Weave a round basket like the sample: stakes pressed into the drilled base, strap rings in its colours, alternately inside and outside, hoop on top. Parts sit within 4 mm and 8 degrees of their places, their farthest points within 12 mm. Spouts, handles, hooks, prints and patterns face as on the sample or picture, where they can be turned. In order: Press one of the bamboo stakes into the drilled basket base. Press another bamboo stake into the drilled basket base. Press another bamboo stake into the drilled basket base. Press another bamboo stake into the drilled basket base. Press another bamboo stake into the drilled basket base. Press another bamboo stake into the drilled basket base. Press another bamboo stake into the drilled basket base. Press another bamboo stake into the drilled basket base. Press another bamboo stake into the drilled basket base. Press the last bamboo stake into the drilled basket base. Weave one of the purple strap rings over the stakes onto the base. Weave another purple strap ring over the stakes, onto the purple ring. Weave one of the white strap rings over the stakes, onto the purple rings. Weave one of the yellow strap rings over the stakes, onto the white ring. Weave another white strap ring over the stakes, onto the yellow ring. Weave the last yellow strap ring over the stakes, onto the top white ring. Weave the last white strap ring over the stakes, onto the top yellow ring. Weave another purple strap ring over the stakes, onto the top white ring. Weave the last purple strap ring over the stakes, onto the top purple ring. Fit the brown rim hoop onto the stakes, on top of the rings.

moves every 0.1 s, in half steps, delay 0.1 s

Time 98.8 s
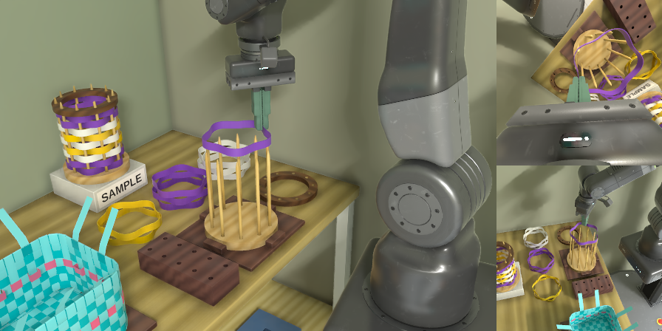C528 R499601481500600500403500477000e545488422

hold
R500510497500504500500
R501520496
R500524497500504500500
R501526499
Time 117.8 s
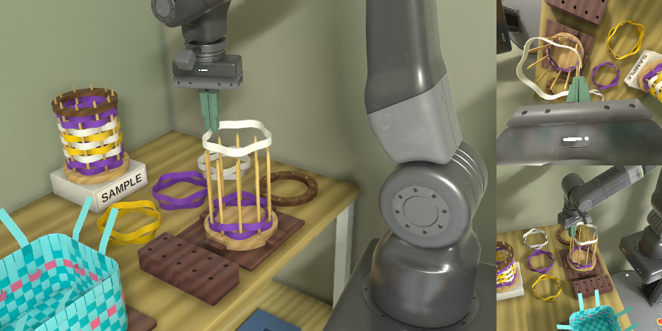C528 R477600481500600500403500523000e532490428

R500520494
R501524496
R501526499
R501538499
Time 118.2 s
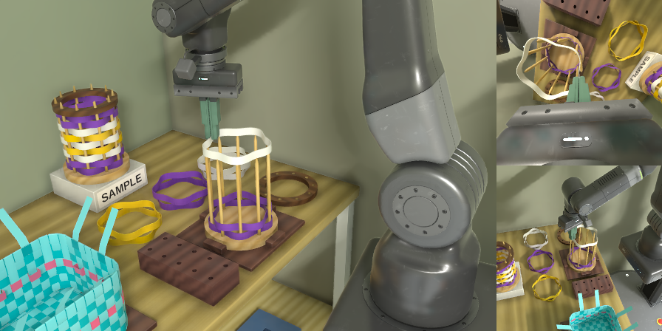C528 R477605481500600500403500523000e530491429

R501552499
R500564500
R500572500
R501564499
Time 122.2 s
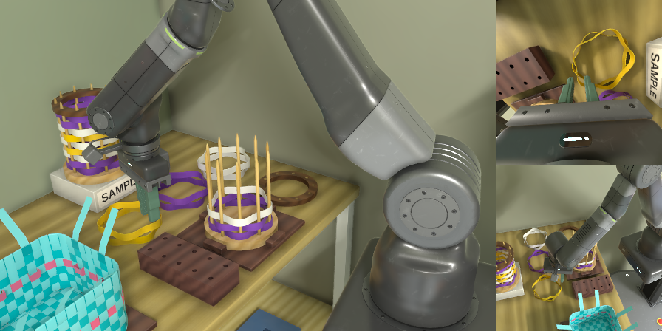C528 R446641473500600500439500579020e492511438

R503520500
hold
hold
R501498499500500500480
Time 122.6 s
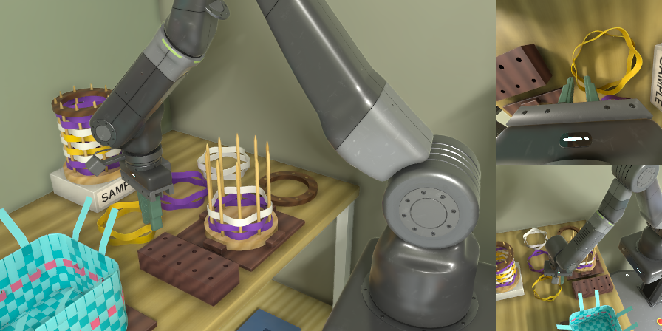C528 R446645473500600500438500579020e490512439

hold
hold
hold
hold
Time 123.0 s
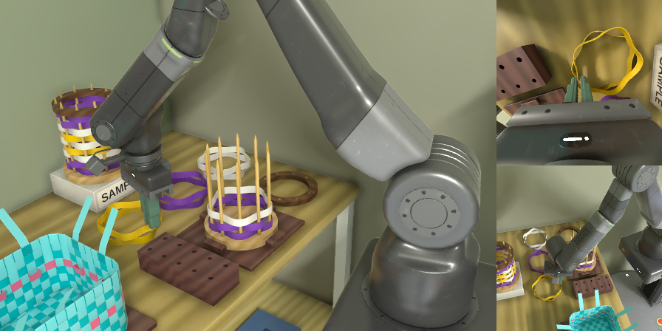C528 R446645473500600500438500579000e490512439

hold
R503478500
R506452500500498500500
R517426500500494500500
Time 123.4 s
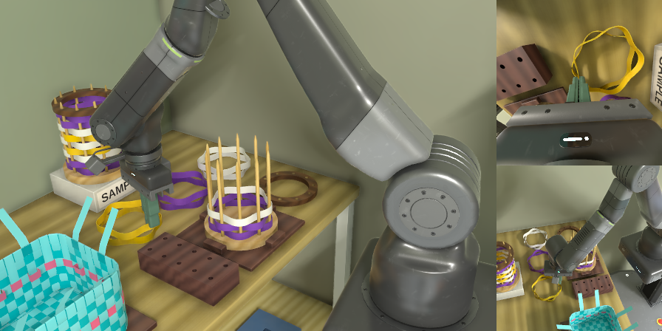C528 R446642473500600500438500578000e493509438

R530410499500488500500
R541404499500484500500
R545404498500482500500
R547404499500482500500
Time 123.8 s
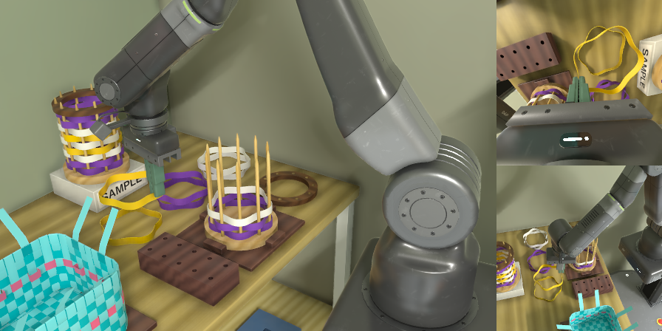C528 R453623473500600500431500572000e509499433

R547406499500482500500
R548406500500482500500
R554410500500482500500
R569428499500480500500
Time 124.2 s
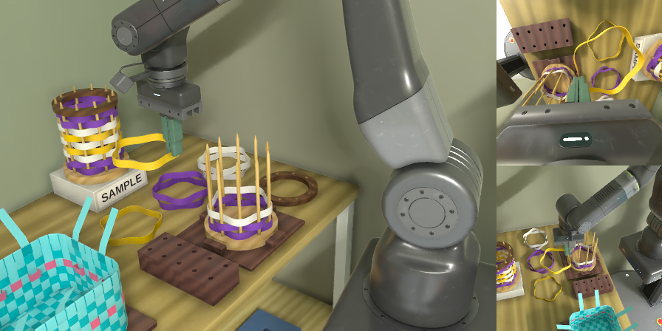C528 R463603473499600500422499562000e527491426

R586452499499478499500
R598484499500478497500
R600510499501480499500
R600524499500482500500
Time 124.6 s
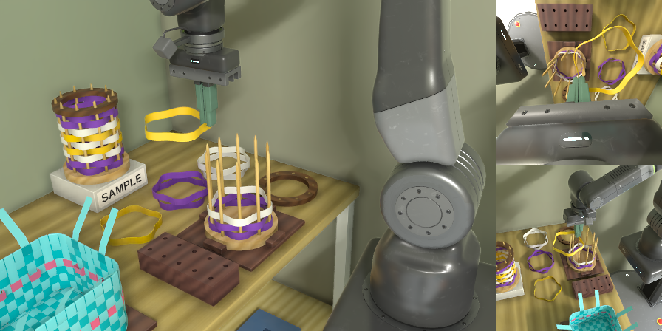C528 R482595473500600500413500549000e543488421

R595526499500484500500
R575522499501486499500
R552516499501490499500
R525508500
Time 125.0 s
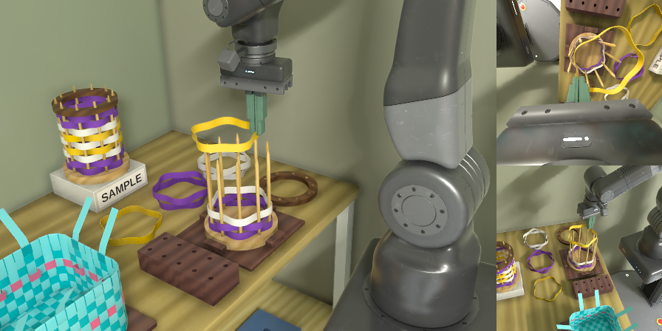C528 R500600473499600500408499539000e550487417

R507502499
hold
hold
hold
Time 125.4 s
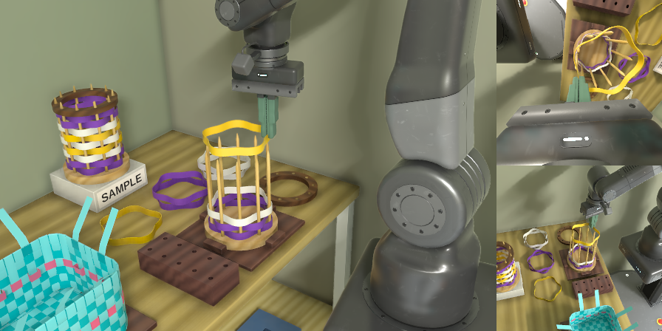C528 R502601473500600500407500538000e550487417

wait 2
R500508500500504500500
R501518501500506500500
R501524501
R500528500500502500500
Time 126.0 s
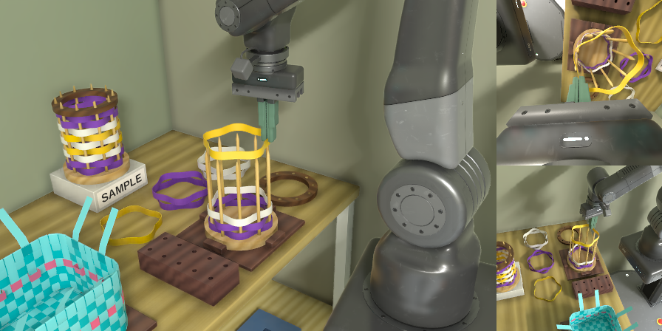C528 R502604473500600500408500540000e548487418

R500538500
R501550499
R500564500
R500570500
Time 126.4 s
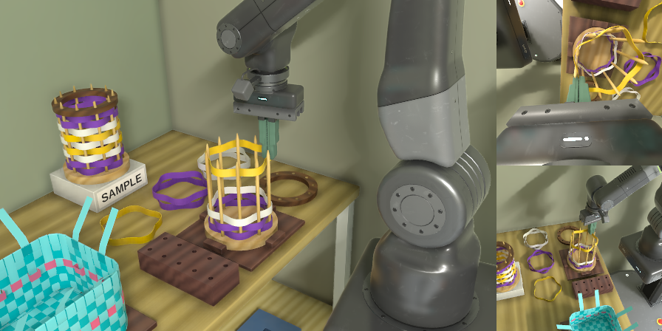C528 R502615473500600500409500541000e541488424

R500564500
R501550499500500500513
R501528499
hold
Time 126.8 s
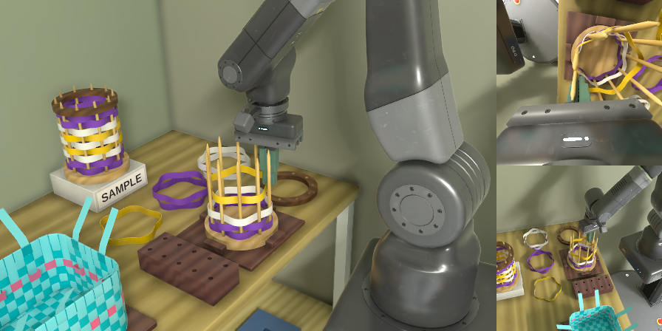C528 R502626473500600500409500541000e532491431

hold
hold
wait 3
R499476499
R499448499
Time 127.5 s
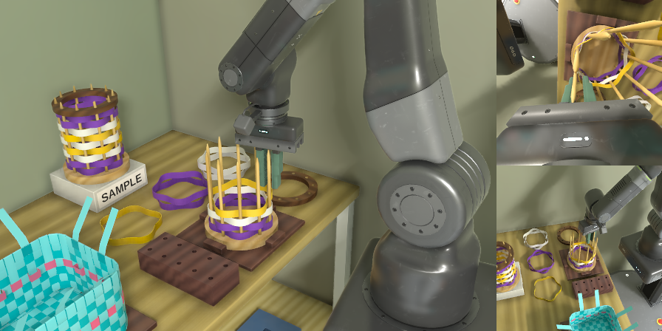C528 R502625473500600500409500541013e533490429

R501418499
R500398500
R500392503
R494400511500500500507
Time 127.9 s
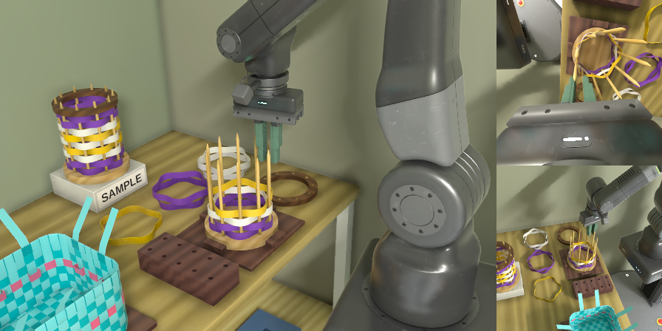C528 R502604473500600501409499541013e548487418

R478430538
R463466565
R451506582
R450534586
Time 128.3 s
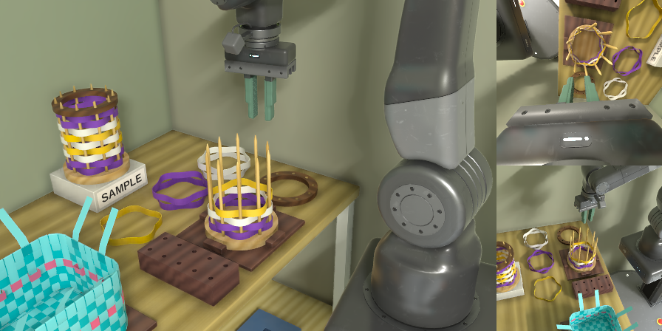C528 R495595485500600500409500541020e543488423

R451556584
R455566580
R456568577
R456568577
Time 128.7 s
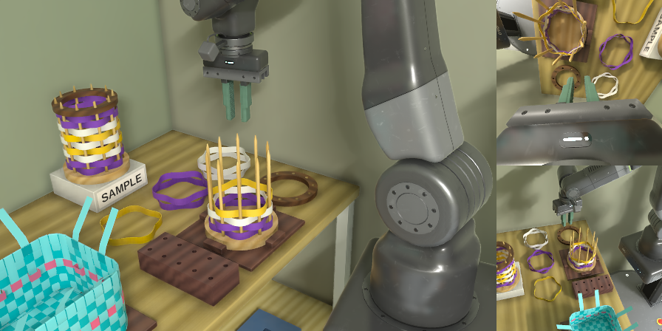C528 R485608503500600500409500541020e526494441

R456568577
R457568576
R457568576
R456568575
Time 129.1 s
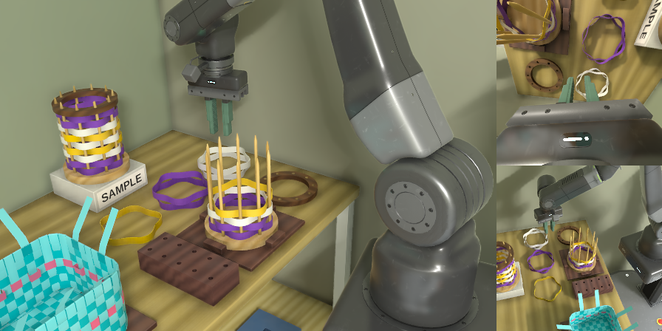C528 R475623520500600500409500541020e512506458

R457568576
R458564572
R467550558
R477534539
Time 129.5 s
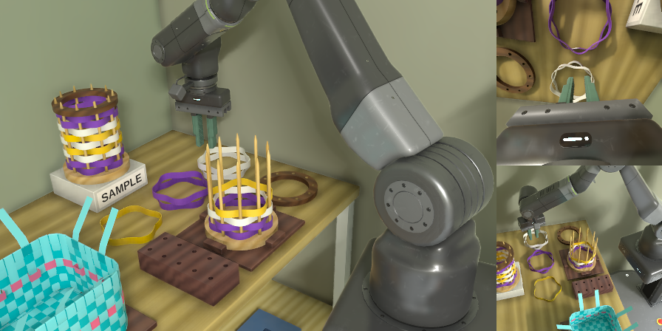C528 R466637535500600500409500541020e502520472

R490514518
R497502503
hold
hold
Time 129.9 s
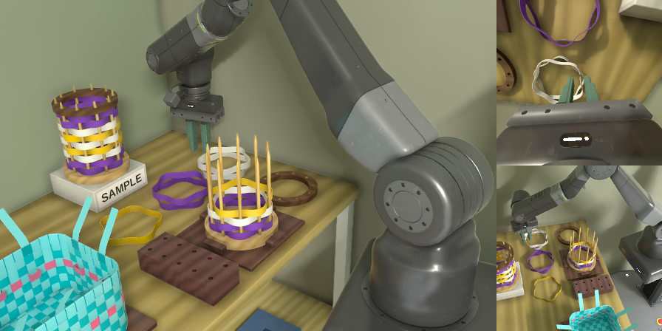C528 R465639538500600500409500541020e501523474

hold
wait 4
R500510497500502500500
R500522497
R501526499500502500500
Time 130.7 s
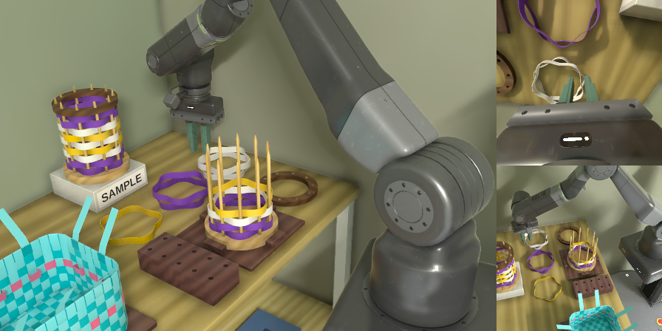C528 R465642538500600500409500542020e500524474

R500522500
R501514499
hold
hold
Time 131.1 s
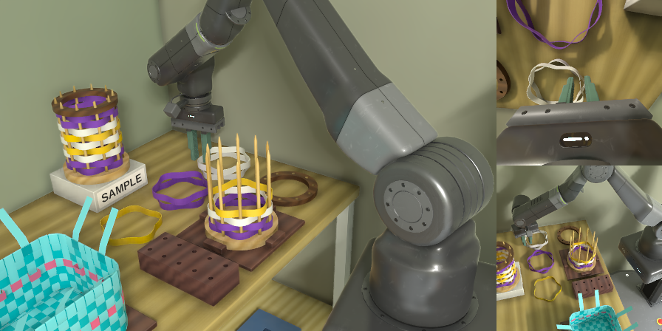C528 R465645538500600500409500542020e499526476

R500496497500500500480
hold
hold
hold
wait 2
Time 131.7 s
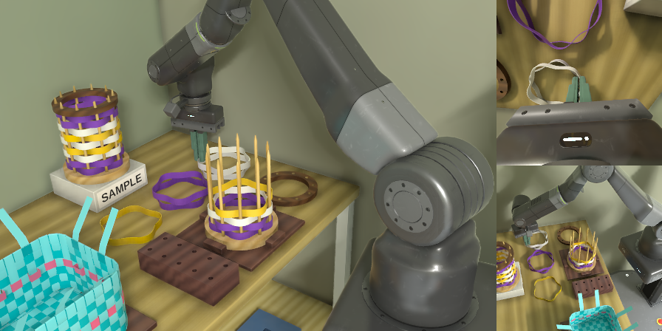C528 R465645538500600500409500542000e499526476

hold
hold
R501476496
R503450492
R504422473
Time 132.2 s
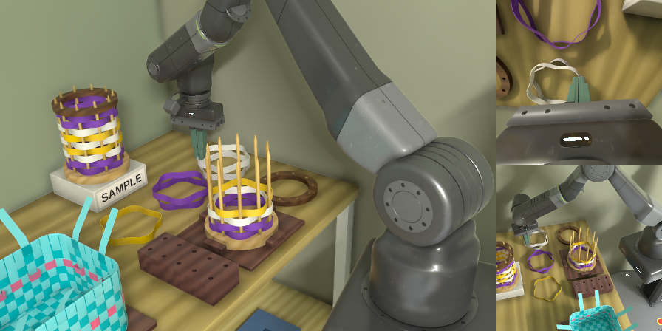C528 R465640537500600500409500542000e500523474

R506408455
R509402441500498500500
R509404438
R510406436
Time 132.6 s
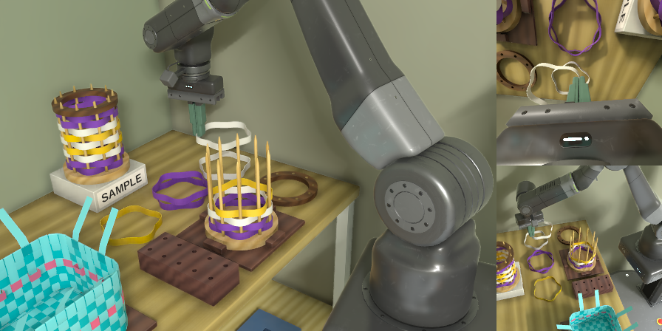C528 R466620526499600500409499541000e508510461

R510408434499498499500
R512416427
R513430417500498500500
R515450404500498500500
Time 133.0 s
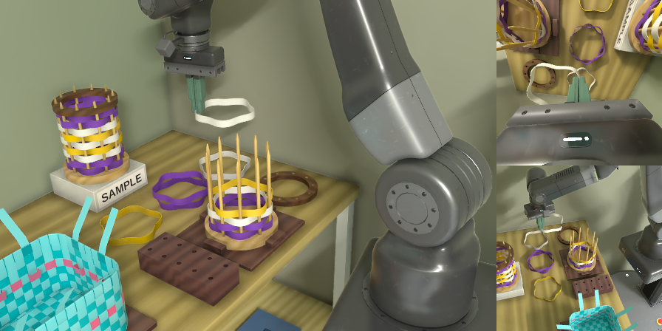C528 R469601508500600501408499540000e518499446

R516470394
R518486390499498499500
R519496388
R516498394499498501500
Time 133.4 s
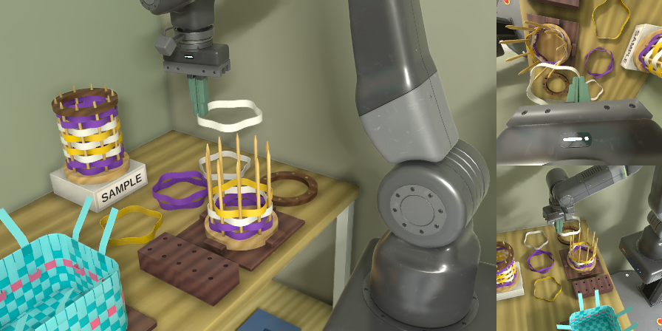C528 R472598488500600500408500539000e528492431

R516500405499498501500
R512508435
R506514466
R500510489
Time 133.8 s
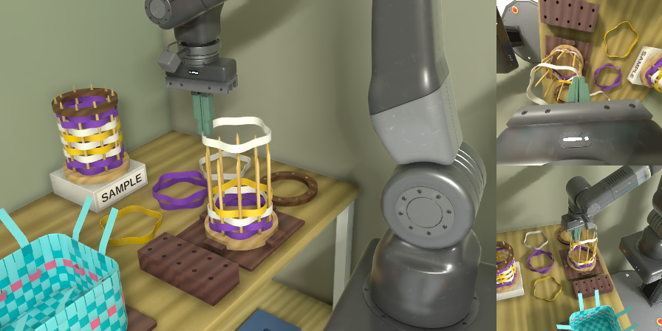C528 R475600473500600500408500538000e534489424

hold
hold
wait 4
R503500500
hold
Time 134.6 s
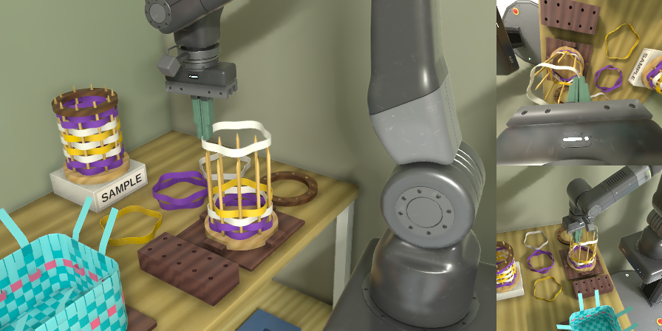C528 R475600473500600500408500538000e533489425

hold
R500500500
hold
R501500499500498500500
R501508499500496500500
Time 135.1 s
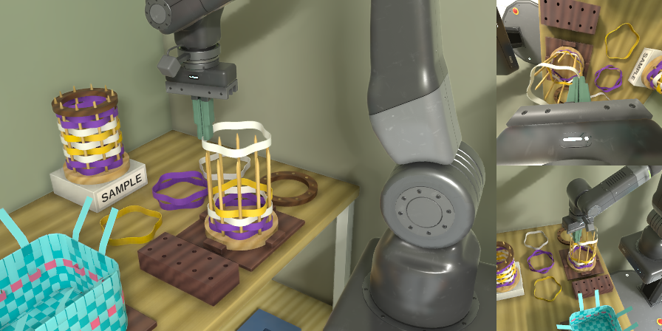C528 R475601473500600500407500538000e533489425

R500518497500496500500
R500524497500496500500
R501528499
R501538499
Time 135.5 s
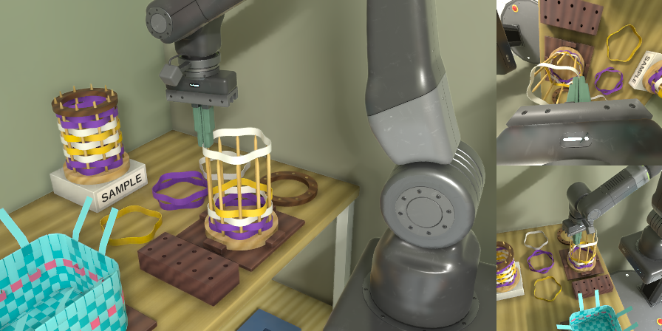C528 R475606473500600500406500535000e531490426

R501552499
R500564500
R500570500
R501564499
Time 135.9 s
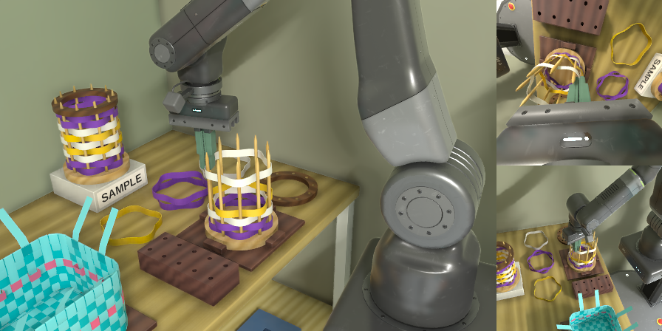C528 R474619473500600500406500535000e522493430

R501550499501500501513
R501528499
hold
hold
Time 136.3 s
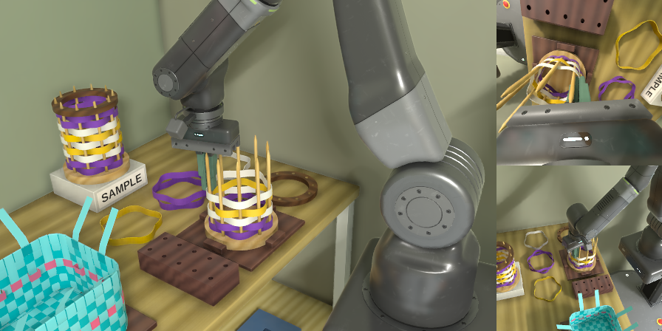C528 R474626473500600500406499535000e517495433

hold
hold
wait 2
R503476500
R503450500
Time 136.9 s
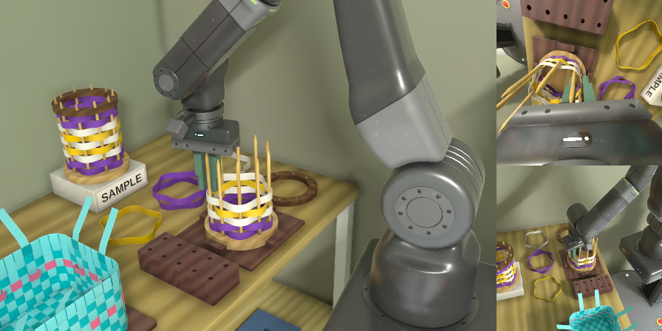C528 R474624473500600500406500535013e518495432

R501422499
R500404500
R497400500
R491410503499500499507
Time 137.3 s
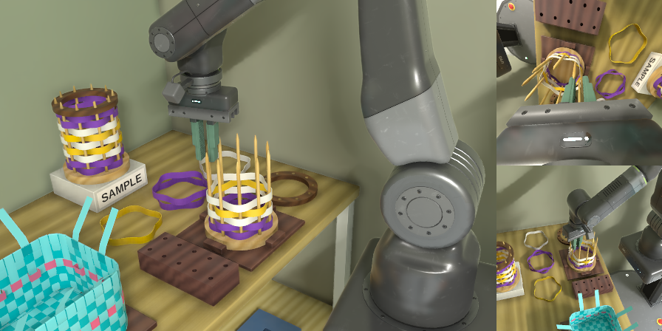C528 R474603473499600500406499535013e531490426

R467440510
R443476516500498500500
R438524519500496500500
R448560518500496500500
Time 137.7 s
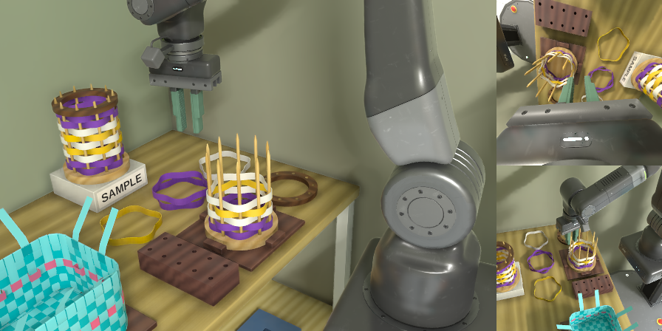C528 R463602477500600500406500534020e526492428

R457586514500496500500
R463596511501494501500
R467600510501494501500
R467600510500496500500
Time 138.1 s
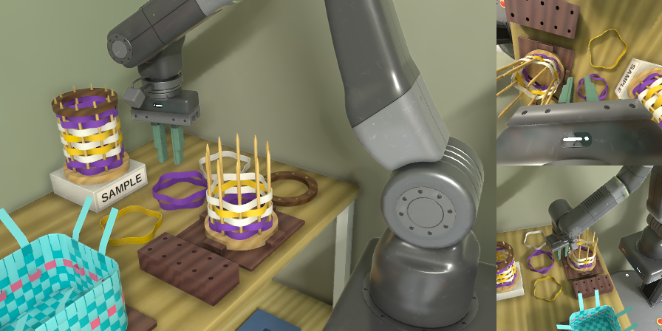C528 R455622479500600500405500530020e509499435

R467598510500496500500
R467594510501496501500
R476574507501496501500
R486550506
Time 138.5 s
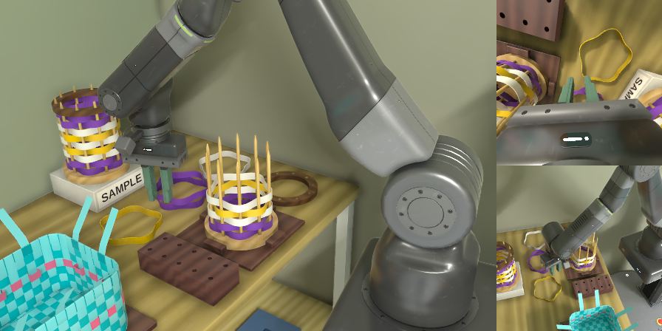C528 R449639481501600500404500528020e494510442

R494522503
hold
R501498499
hold
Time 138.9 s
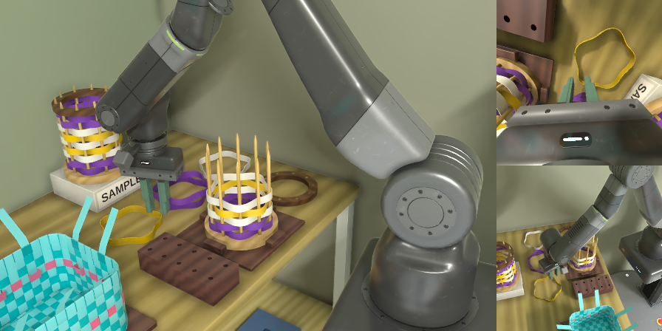C528 R448643481500600500404500527020e492512443

hold
hold
R500510497500504500500
R500520497500506500500
R500526497
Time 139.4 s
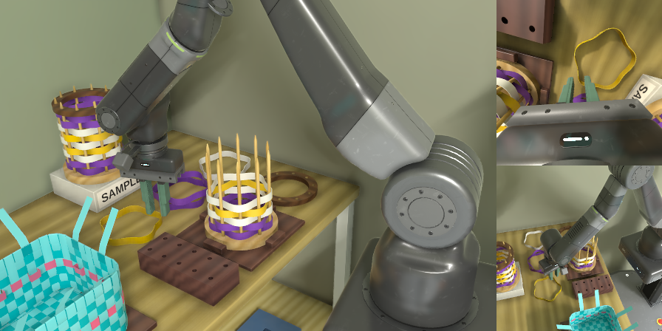C528 R448645481500600500404500529020e490513443

R501526499
R501516499
hold
hold
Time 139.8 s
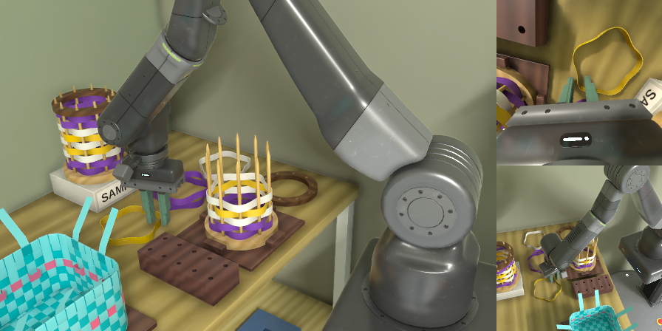C528 R448648481500600500405500530020e488515444

R503498500500502500480
hold
hold
R501500499
hold
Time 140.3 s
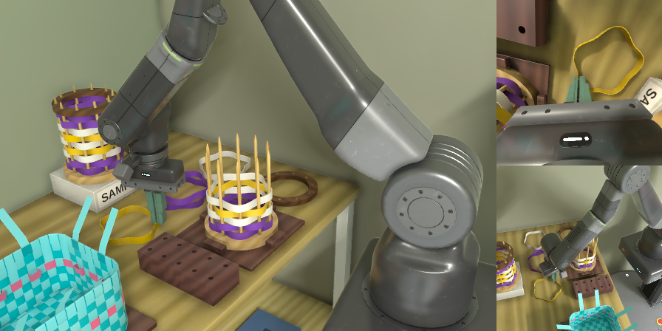C528 R448648481500600500405500531000e488515444

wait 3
R501476499
R504448499
R513418499
R521400496
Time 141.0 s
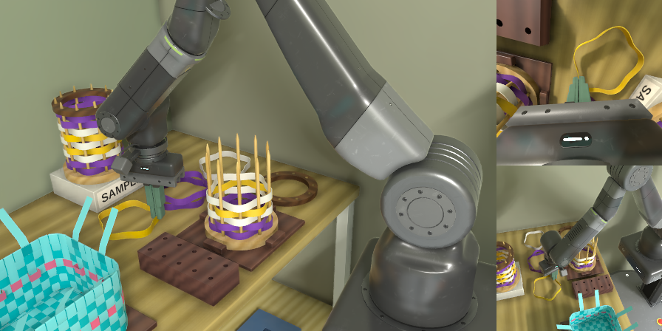C528 R448641481500600500405500531000e495509441

R527392496500502500500
R528392495500504500500
R530392496500504500500
R534394495
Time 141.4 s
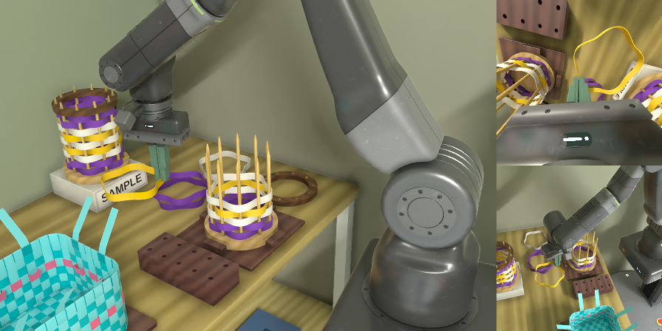C528 R454618480500600500405500532000e511498435

R554406492500504500500
R575426488
R595454485499504499500
R605478484
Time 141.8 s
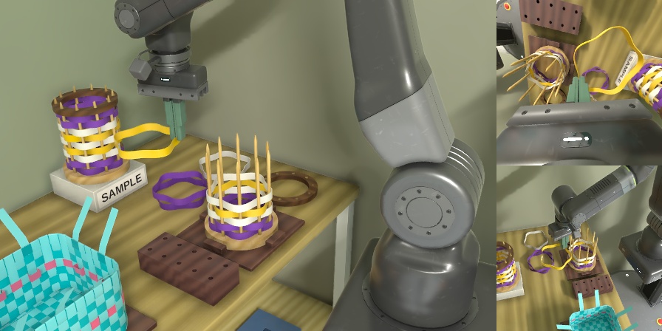C528 R467600478499600500406499534000e529491427

R610494484500502500500
R610498484500502500500
R606500485500504500500
R593502487
